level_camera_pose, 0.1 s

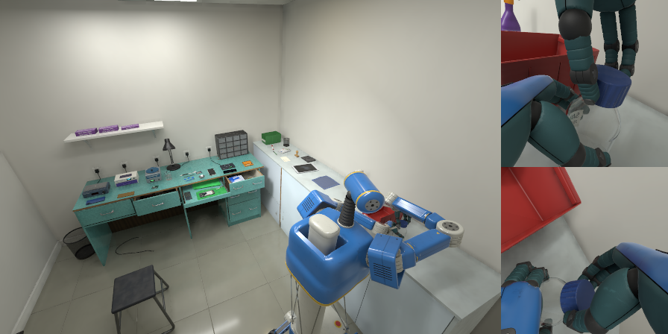R 928 1006 1056, 15 94 -31, 92 -2 39, 39, tips 15 19 124, 21 73 125, 4 72 125. L 928 1081 1054, 80 57 -16, -21 1 -98, 61, tips 16 -9 125, 21 -84 126, 4 -85 126. Base. Camera 2043, -2 47 88, 100 4 0
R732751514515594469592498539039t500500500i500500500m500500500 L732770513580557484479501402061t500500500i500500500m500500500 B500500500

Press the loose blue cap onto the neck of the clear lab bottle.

R732752514515594468592498539041t500498500i500502500m500502500 L732770513580557483479501402046t503456488i499531494m500517497
